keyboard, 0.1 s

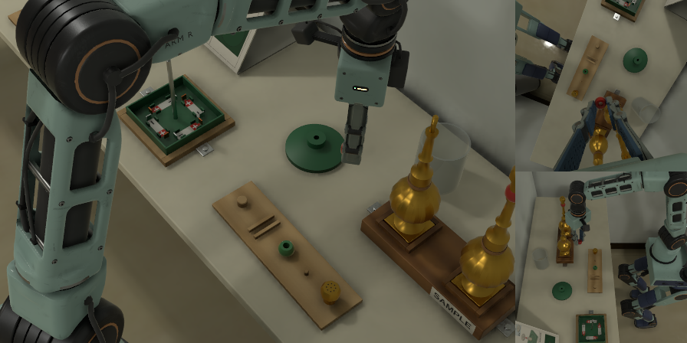R 127 850 714, 0 100 0, 20 0 98, 24. Base. Camera 1087, 0 79 61, 100 0 0

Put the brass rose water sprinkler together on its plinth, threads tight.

> d14 r18 w1 q5 x8
